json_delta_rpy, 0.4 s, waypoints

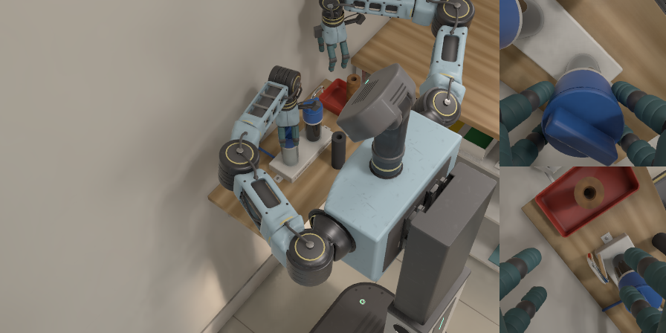R 460 -375 1070, -1 0 -100, -83 56 1, 65, tips 19 -41 131, 19 41 131, -19 41 131, -19 -40 131. L 435 -134 976, 0 0 -100, -68 74 0, 44, tips 19 30 131, 19 -30 131, -19 -30 131, -19 30 131. Base. Camera -308 690 2407, 43 -38 -82, -76 -65 -10

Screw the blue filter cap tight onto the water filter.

{"right": {"position": {"x": -0.2, "y": 0.2, "z": 0.2}, "thumb": {"thumb_x": 0.0, "thumb_y": 0.0, "thumb_z": 0.1}, "index": {"index_x": 0.0, "index_y": 0.0, "index_z": -0.6}, "middle": {"middle_x": 0.0, "middle_y": 0.3, "middle_z": 0.0}, "ring": {"ring_x": 0.0, "ring_y": -0.4, "ring_z": 0.0}}, "left": {"position": {"x": -0.1, "y": 0.2, "z": 1.6}, "rotation": {"roll": -0.1, "pitch": -0.2, "yaw": 51.7}, "grip": 0.47, "thumb": {"thumb_x": 0.0, "thumb_y": 3.4, "thumb_z": 0.0}, "index": {"index_x": 0.0, "index_y": -4.0, "index_z": 0.0}, "middle": {"middle_x": 0.0, "middle_y": -3.9, "middle_z": -0.1}, "ring": {"ring_x": 0.0, "ring_y": 3.4, "ring_z": 0.0}}, "base": {"forward": 0.0, "left": 0.1, "turn_left": 0.0}}
